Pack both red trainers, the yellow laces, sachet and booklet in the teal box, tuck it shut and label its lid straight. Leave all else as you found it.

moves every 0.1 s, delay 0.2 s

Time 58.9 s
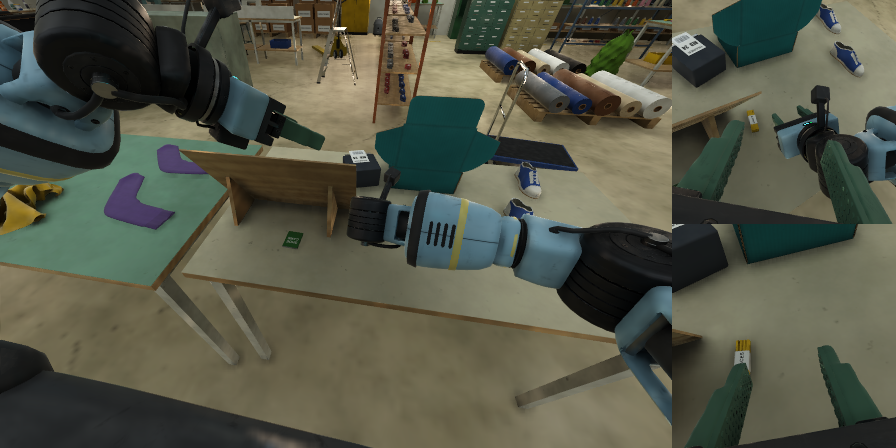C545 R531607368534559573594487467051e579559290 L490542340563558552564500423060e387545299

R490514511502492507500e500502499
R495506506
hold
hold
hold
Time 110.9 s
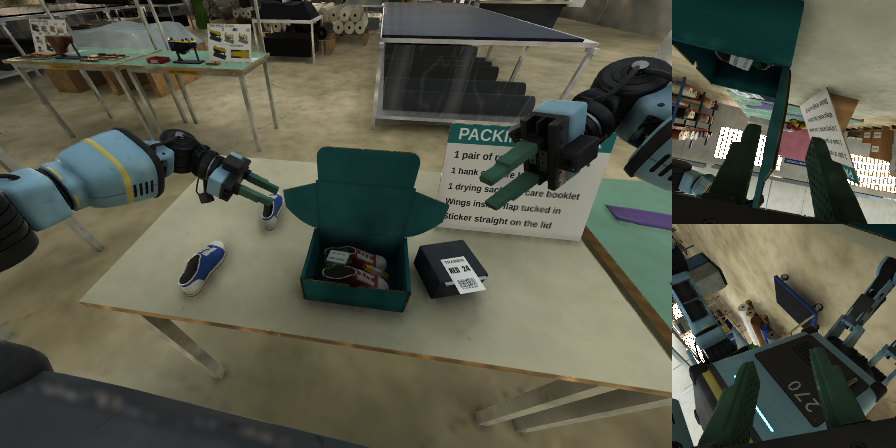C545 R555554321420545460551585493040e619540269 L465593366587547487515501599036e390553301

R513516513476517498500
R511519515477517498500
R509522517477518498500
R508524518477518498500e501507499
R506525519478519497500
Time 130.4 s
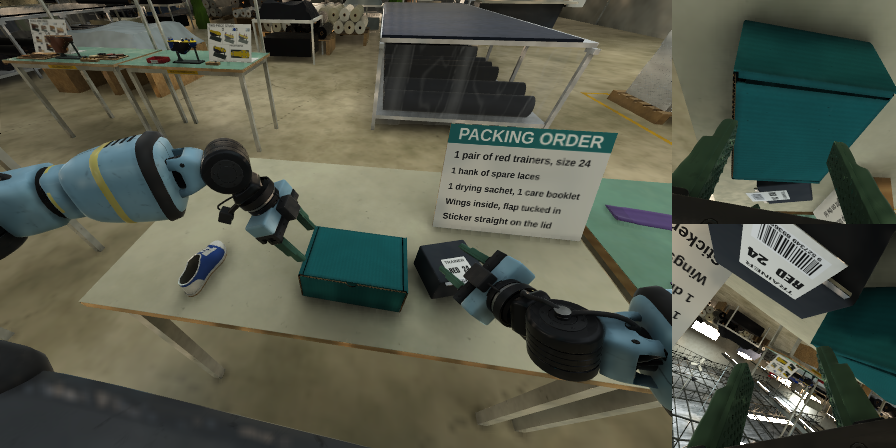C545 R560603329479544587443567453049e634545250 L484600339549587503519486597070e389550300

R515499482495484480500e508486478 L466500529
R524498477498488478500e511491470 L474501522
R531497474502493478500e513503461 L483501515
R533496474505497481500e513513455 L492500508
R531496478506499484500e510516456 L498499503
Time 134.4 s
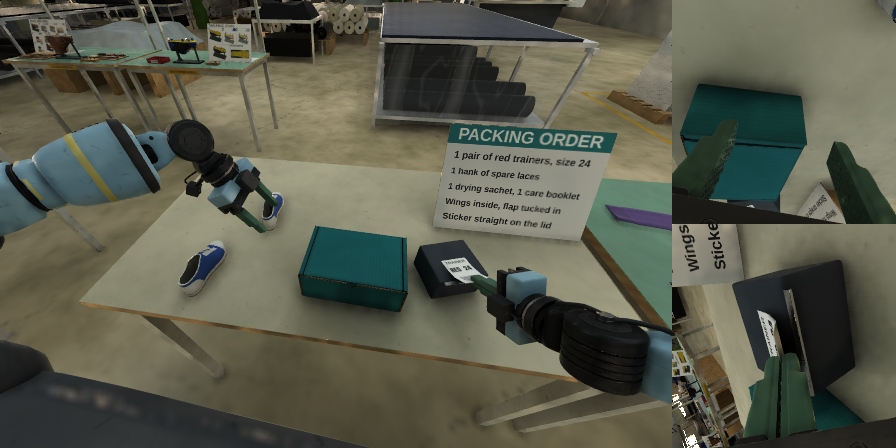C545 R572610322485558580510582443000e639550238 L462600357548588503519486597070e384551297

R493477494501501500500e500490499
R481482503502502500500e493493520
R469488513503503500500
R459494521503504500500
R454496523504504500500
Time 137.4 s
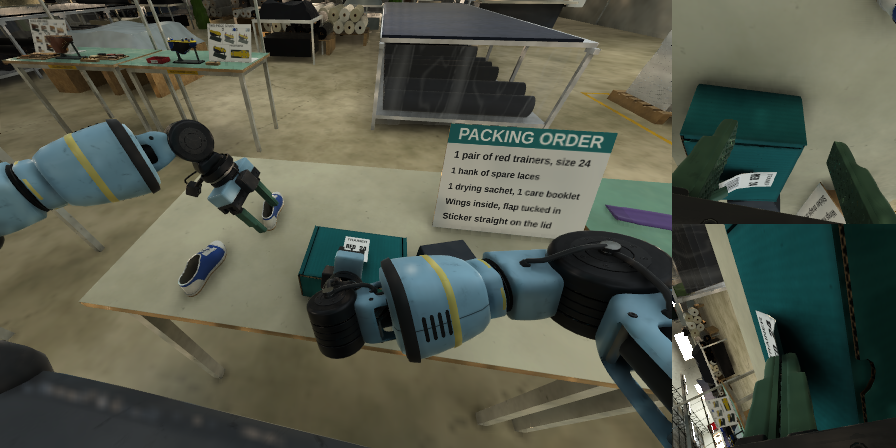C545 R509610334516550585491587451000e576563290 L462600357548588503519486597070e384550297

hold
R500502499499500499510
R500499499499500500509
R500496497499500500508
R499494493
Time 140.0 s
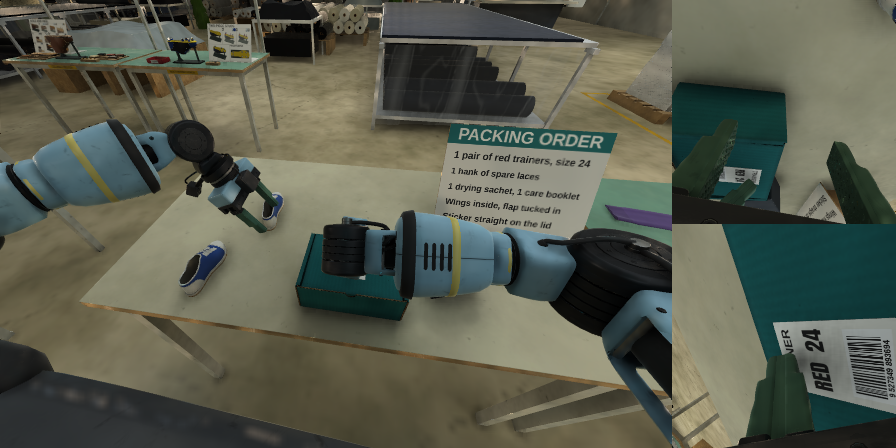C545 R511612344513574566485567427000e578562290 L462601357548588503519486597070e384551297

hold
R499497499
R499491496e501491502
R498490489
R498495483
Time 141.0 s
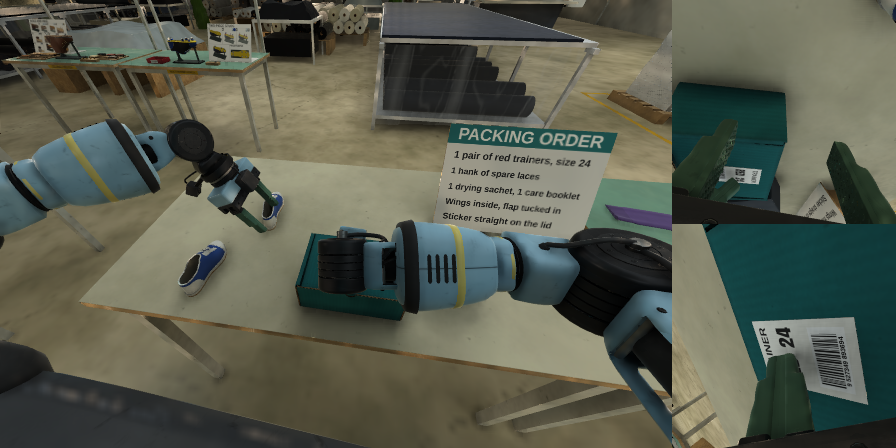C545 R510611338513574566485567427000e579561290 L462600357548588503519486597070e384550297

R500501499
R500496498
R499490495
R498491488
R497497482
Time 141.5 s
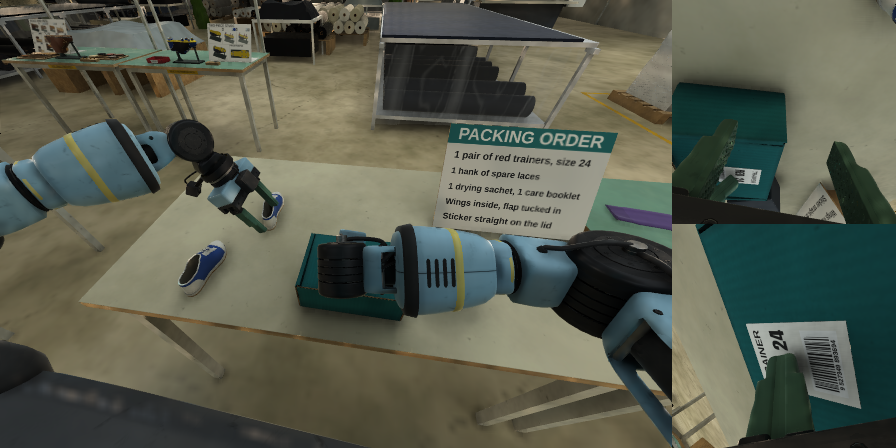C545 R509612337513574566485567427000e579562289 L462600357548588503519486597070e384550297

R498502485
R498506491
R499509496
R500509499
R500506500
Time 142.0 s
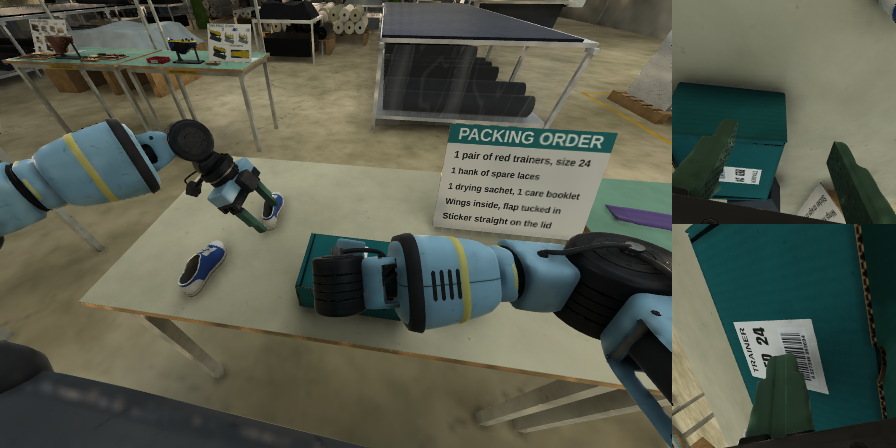C545 R508612330513574566485567427000e579563289 L462600357548588503519486597070e384550297

hold
hold
R500492498499500500510
R500481496499500500512e501487503
R501472495
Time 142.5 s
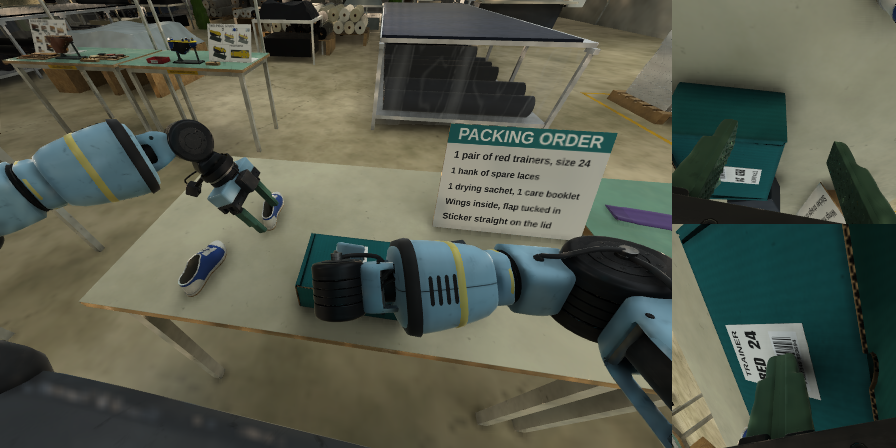C545 R508613330513574566485567427000e578564289 L462600357548588503519486597070e384550297

R507469495500500500513
R523476499
R540488502499499501515
R548495504
R550496505499500501516e547492479
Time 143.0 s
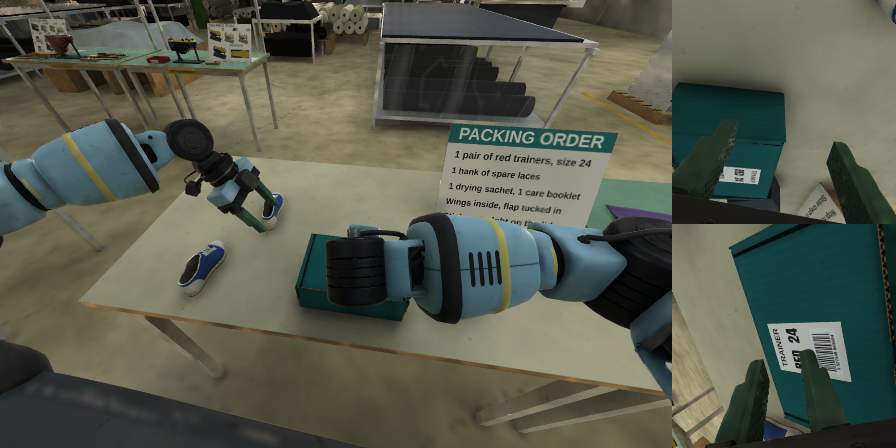C545 R515600328512574566486567427032e584557289 L462600357548588503519486597070e385550297

R550498505e545492476
R550500506500500500514e544494473
R550502506500500499500
R549501507
R546502507
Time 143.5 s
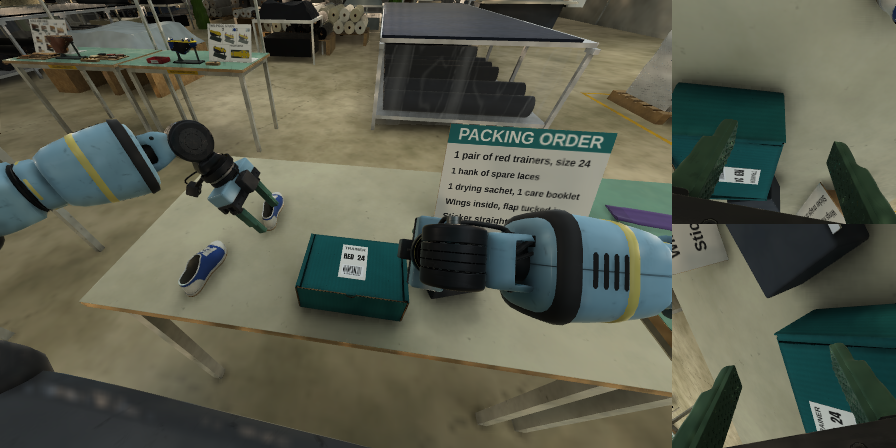C545 R543599331511575565485566426068e609554277 L462601357548588503519486597070e384550297

R541502507501501499500
R532502506
R522502504
R511501502
R503500501
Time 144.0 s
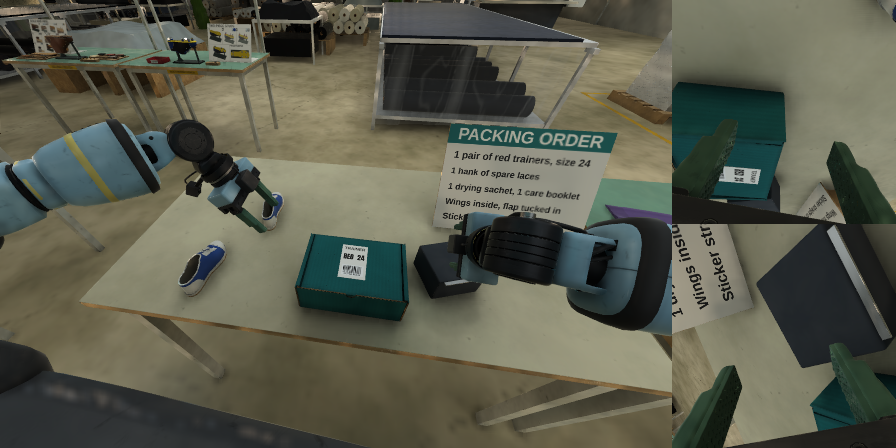C545 R564600335513574566486567427068e625553263 L462600357548588503519486597070e384551297

hold
hold
hold
hold
hold
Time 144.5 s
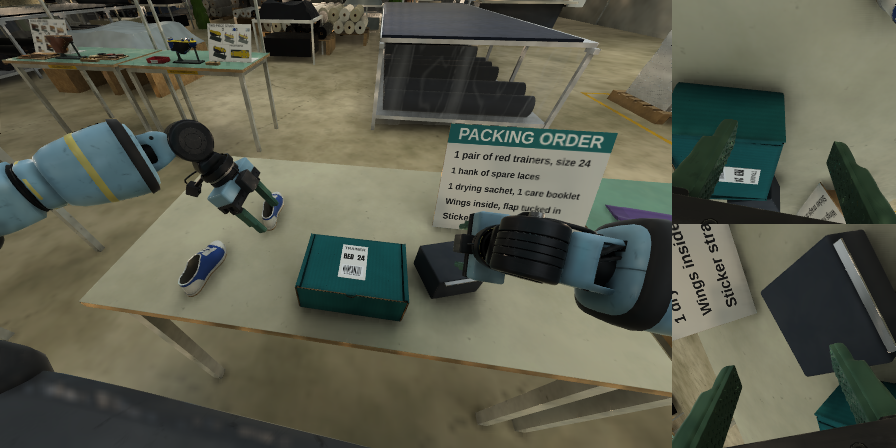C545 R566600335513574566486567427068e626553261 L462600357548588503519486597070e384551297

hold
hold
hold
hold
hold
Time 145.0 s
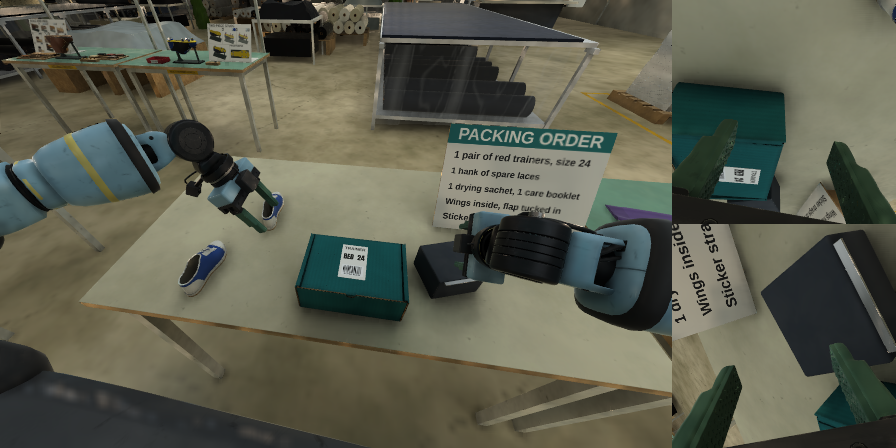C545 R566600335513574566486567427068e626553261 L462600357548588503519486597070e384551297

done
